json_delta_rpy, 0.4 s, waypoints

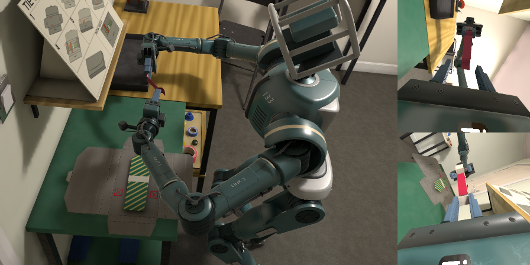R 525 -153 183, -14 99 -2, 12 4 99, 23. L 465 -20 182, -2 -100 -3, -3 -3 100, 57. Base. Camera 311 911 989, 0 -71 -71, -99 -10 10

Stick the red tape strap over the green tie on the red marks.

{"right": {"position": {"x": 2.6, "y": 2.5, "z": 7.9}, "rotation": {"roll": 2.3, "pitch": -4.4, "yaw": 1.6}, "grip": 0.17}, "left": {"position": {"x": 0.5, "y": -31.2, "z": 1.4}, "rotation": {"roll": -1.2, "pitch": 2.5, "yaw": 1.2}, "grip": 0.49}}
